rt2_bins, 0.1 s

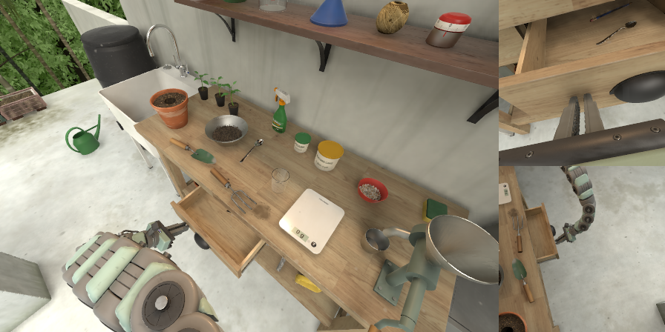R 480 443 47, 73 -19 -66, -26 -97 0, 10. Base. Camera 289 34 878, 58 29 -77, 45 -90 0

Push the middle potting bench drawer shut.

0 128 128 128 128 128 128 243 128 128 128
